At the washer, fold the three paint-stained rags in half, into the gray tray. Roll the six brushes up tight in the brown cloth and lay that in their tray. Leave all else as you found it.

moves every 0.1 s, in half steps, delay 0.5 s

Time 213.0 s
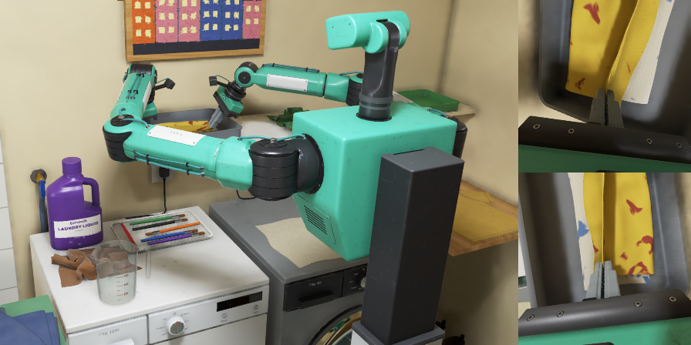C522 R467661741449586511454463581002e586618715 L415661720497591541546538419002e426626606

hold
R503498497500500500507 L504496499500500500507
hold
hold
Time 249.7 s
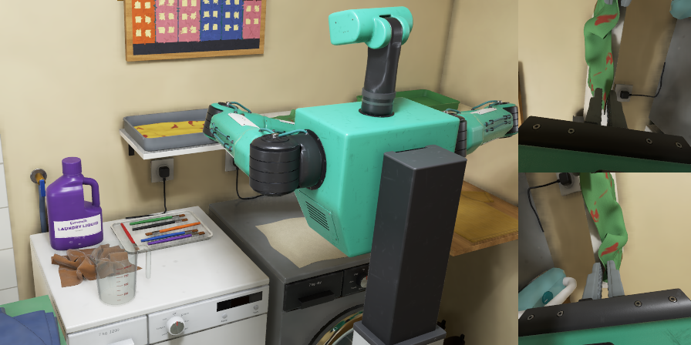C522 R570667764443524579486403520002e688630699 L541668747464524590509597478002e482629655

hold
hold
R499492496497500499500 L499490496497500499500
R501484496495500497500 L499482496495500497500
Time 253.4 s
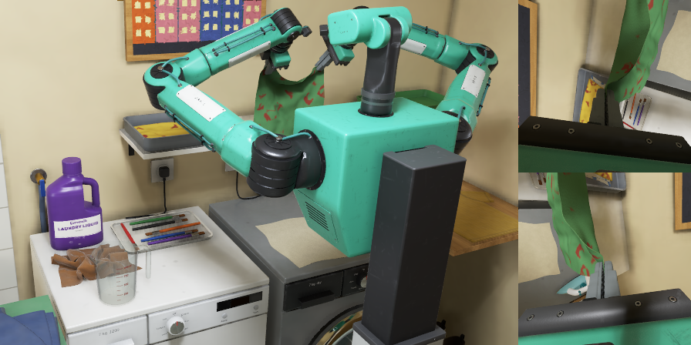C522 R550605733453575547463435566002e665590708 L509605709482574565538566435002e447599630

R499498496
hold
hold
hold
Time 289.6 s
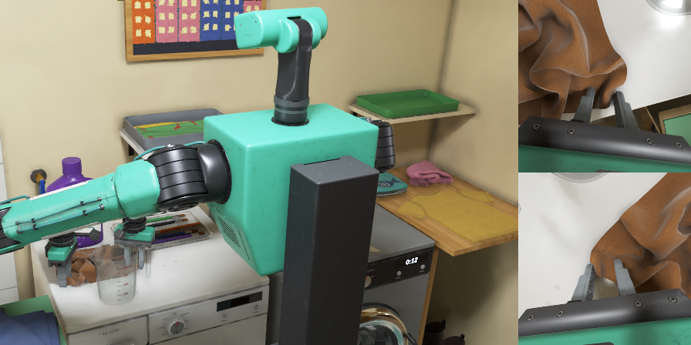C522 R418747656499600501400499509029e504655662 L373748628500600501499501400030e373658542

L503506497
R506504498499500498491 L503506497498500501492
hold
R506506498
L501504496
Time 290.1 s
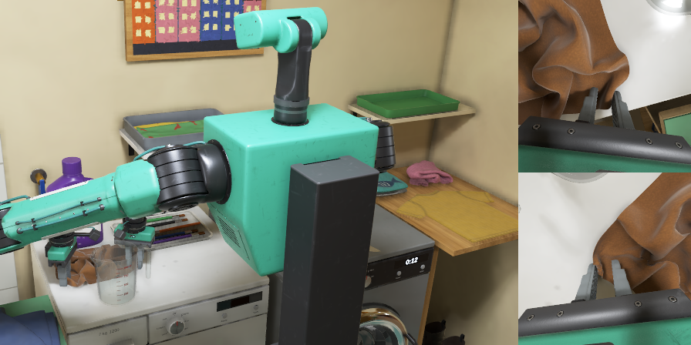C522 R418747656498600501400498509022e504655662 L373748628500600500499500400022e373658542

R506506498499500498495 L501504496498500501494
hold
L503506497500500500503
hold
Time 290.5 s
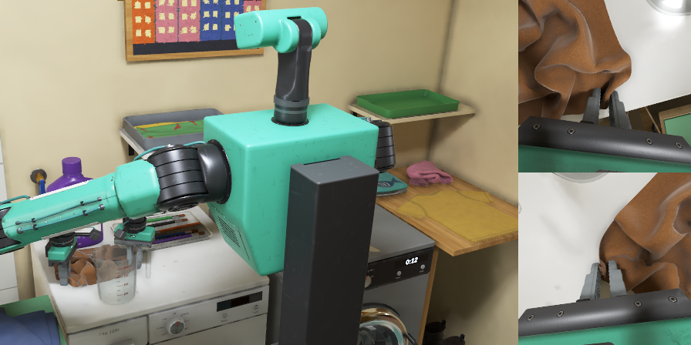C522 R418747656499600501400498509013e504655662 L373748628500600500499500400014e373658542

L503506497498500501495
L503504497
hold
hold
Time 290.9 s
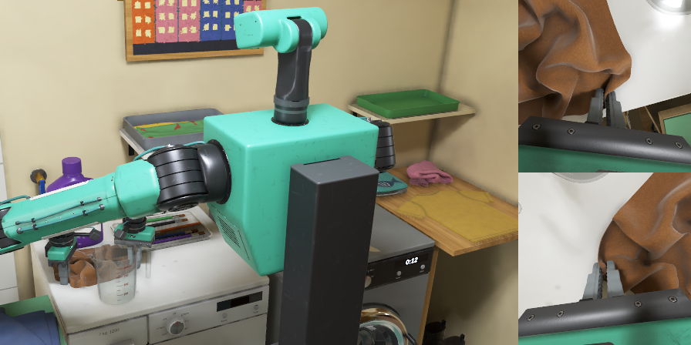C522 R418747656499600501400499509008e504655662 L373748628500600500499500400006e373658542

R506504498 L501506497
hold
R504506499
L503504497
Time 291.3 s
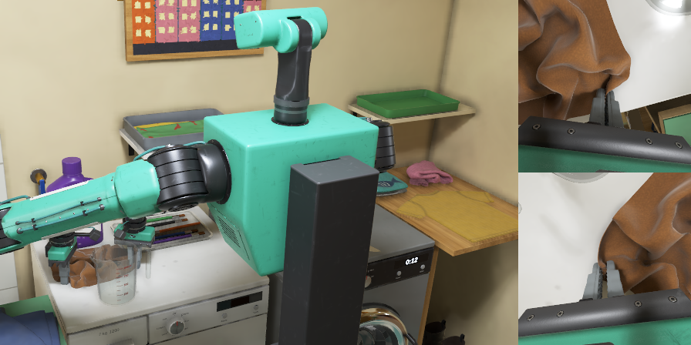C522 R418747656499600501400499509008e504655662 L373748628500600500499500400002e373658542

hold
hold
L501506497
R504504499
hold
R504506499
L501504497
hold
hold
L501506497
hold
R504504499
hold
R504506499 L501504497
hold
hold
hold
L501506497
hold
R504504499
hold
R504506499 L501504497
hold
hold
L501506497
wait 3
L501504497
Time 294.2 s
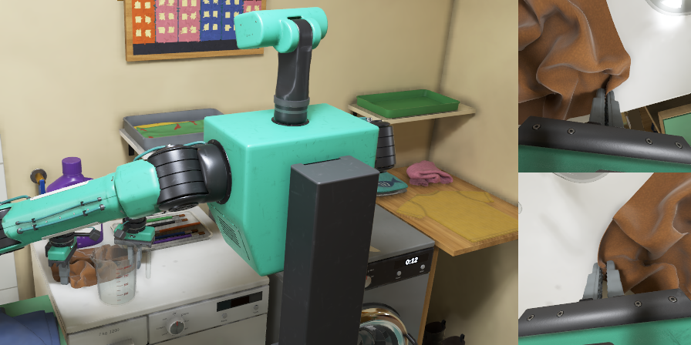C522 R418747656499600501400499509008e504655662 L373748628500600500499500400002e373658542

R504504499
hold
R504506499 L501506497
hold
hold
L501504497
hold
hold
R504504499 L501506497
hold
R504506499
L501504497
hold
hold
L501506497
R504504499
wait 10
R502498499
hold
hold
hold
hold
R502500499500500500503
hold
hold
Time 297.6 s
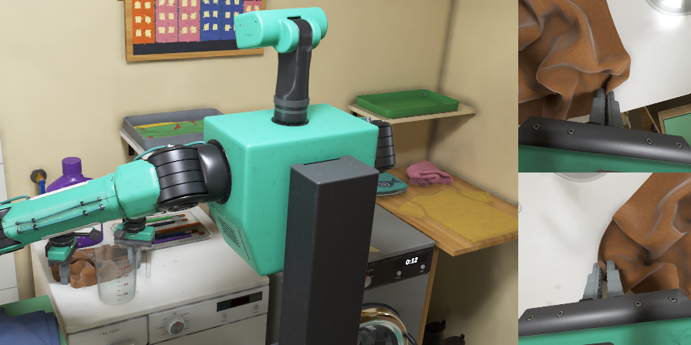C522 R418747656499600501400499509008e504655662 L373748628500600500499500400002e373658542

R504498499501500502495
R504498499501500502495
R502500499500500500494
hold
R502498499
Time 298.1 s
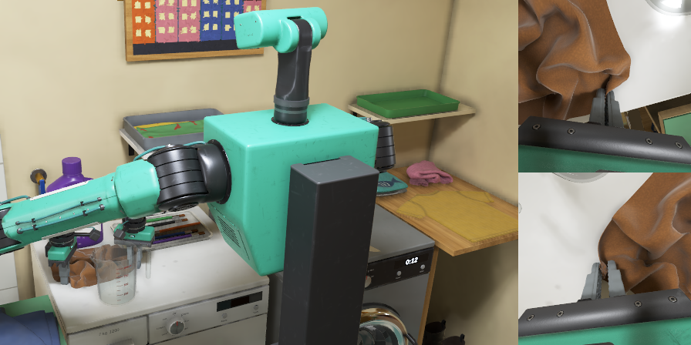C522 R418747656500600501400499509011e504655661 L373748628500600500499500400002e373658542

hold
hold
hold
hold
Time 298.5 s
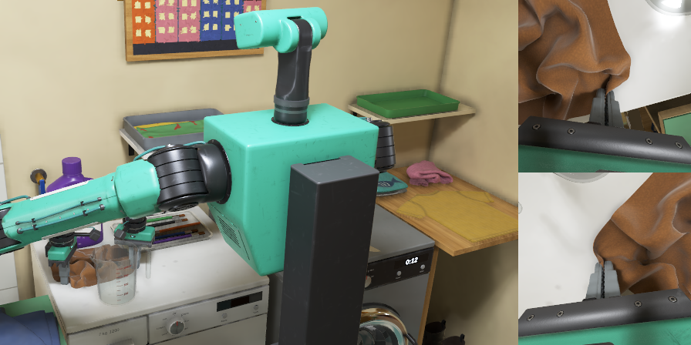C522 R418747656499600501400499509002e504655662 L373748628500600500499500400002e373658542

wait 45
R503496497 L501498497
R505490496500502500500 L501490496
R506476494501504502500 L501476497
R510462493503504503500 L503462497500498500500
R511450490505504503500 L503448497
R511442488505506503500 L503440495500498500500
R510436486503506503500e502458520 L501436496500496500500
R513436489503506503500 L500436494
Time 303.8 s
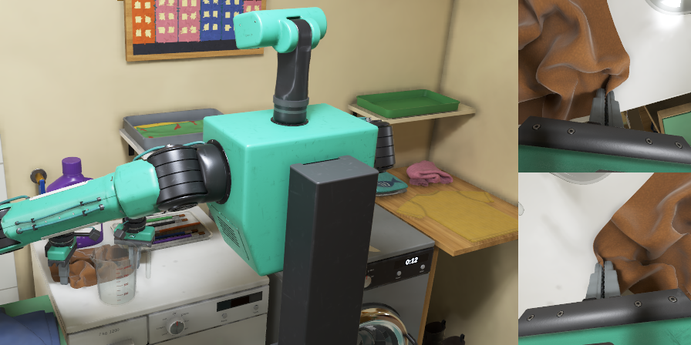C522 R418747656499600501400499509002e504655662 L372747627500600499499499400002e373658541

R511436490505506503500 L501434496502498499500
R511434490505506503500 L503432497502496499500
R510432493504508505500 L503432495504496499500
R510432497504508507500 L503432495504496501500
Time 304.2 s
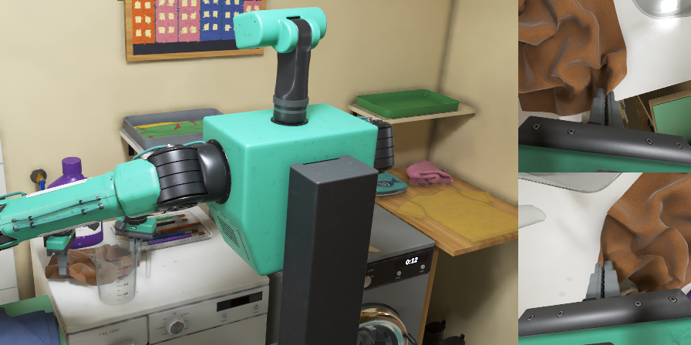C522 R420737654497600504401497513002e507648668 L372737627500600500501500400002e372654539

R510434499504506507500e514456517 L502432493506496500500
R510434499504506507500e511458513 L504434494506496498500
R509434501504508507500e511460513 L503432495506494500500
R511434501504506507500e513462513 L505434496506494500500e495480485
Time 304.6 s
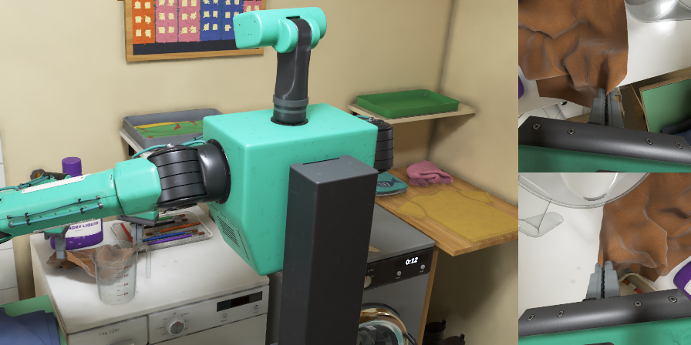C522 R422724652495600507402494517002e509639673 L372724626500600501503501400002e370649535

R512434505502504508500e515462514 L508434498506496498500
R513432508502504508500 L511432503506496498500
R520440510500504506500 L516438503503494497500
R522438516 L520438508503494497500
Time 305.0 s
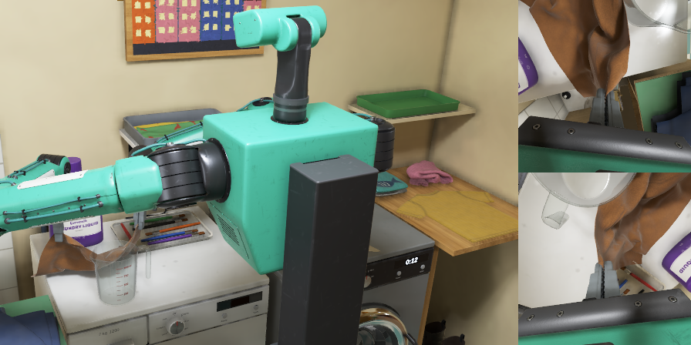C522 R423709651490599511403488522002e512629677 L372710625500600505506505400002e369643531

R525442519499500503500 L523440512503494497500
R526444521499500504500 L527442512503494495500
R532450521 L530448514
R535456524497500503500e538478519 L535456518501496497500
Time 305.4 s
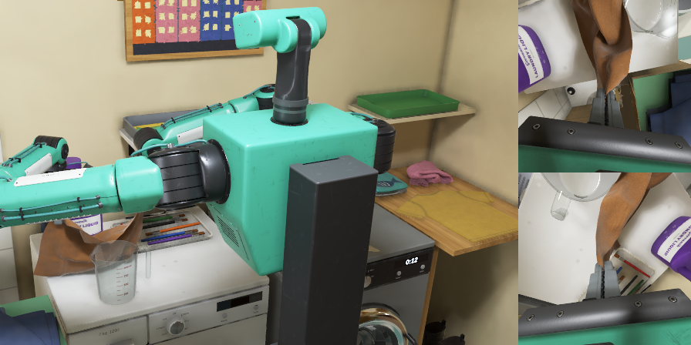C522 R425696652485598514405482526002e517620680 L373696625501600509510509401002e368638527

R540466527e545482521 L542466520501494497500
R546476531499498503500e549488522 L549476522501494496500
R551486534498498501500 L554486525501496496500
R553494535498498501500 L560492529501496497500
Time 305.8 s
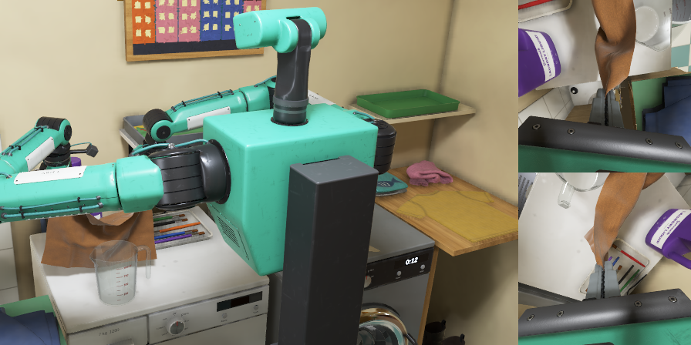C522 R429683656482597514406479527002e524614685 L377683627503599511515511402002e368636529

R555498535498498501500 L562496528502496499500
R558500536498498501500 L562498528501496497500e504506545
R558498536498498501500 L562498528501496497500e505506549
R556498537 L562498528501496497500e506504551
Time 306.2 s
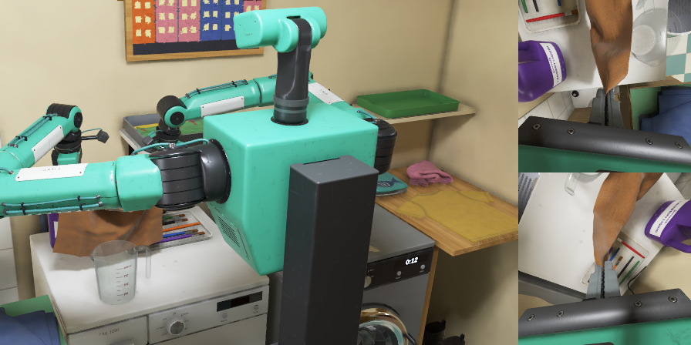C522 R437676662480597512406478526002e534610690 L385676632505599512519511402002e367636535

R555498535497498499500 L559500527501496497500e508510550
R553498533 L557498526501496497500
R545500528498498501500 L549498522
R536500522e537500505 L542496518500498500500
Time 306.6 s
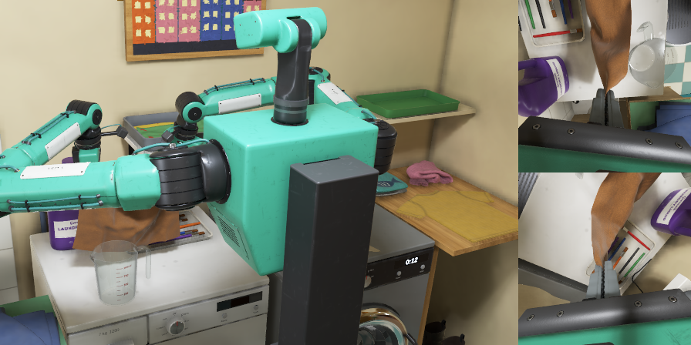C522 R448676670480597510406478525002e547610694 L397676638506599513521512403002e368637543

R526498515 L529498512
R518496509 L519498507500498500500
L509500501
L504498499
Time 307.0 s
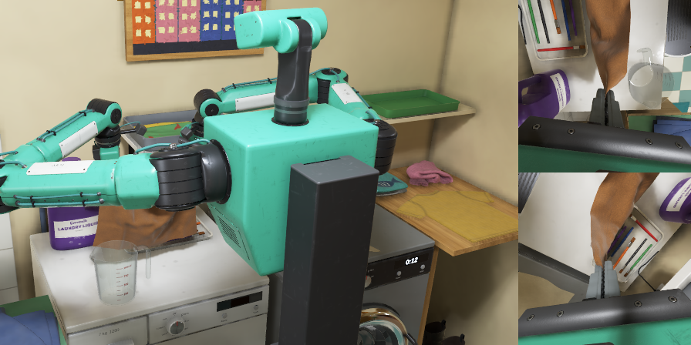C522 R460675678480598509405478524002e560611697 L409676644508599514525512404002e369639553

hold
hold
hold
hold
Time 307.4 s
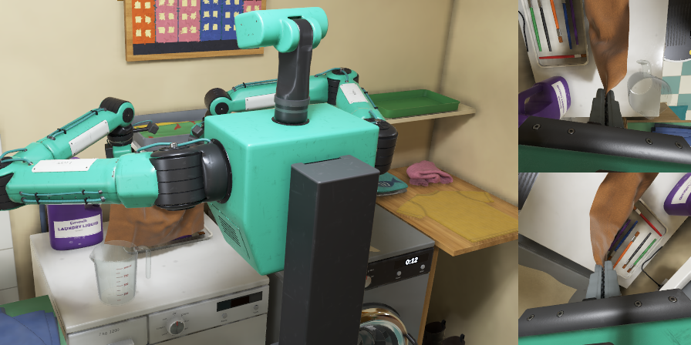C522 R465676682479598508405478524002e567611698 L416676647507599514526511404002e371639559

hold
L500500500
hold
hold
